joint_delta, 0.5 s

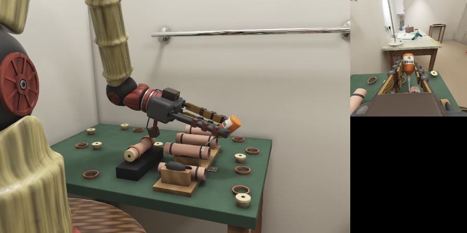R joints 8 25 37 94 -69 80 157, 445 -313 122, -37 -88 -29, -92 39 0, 30. Torso joints 149. Camera -233 -183 336, 97 -3 -26, -4 -100 -2

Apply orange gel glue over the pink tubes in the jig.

R504495489492499506478497
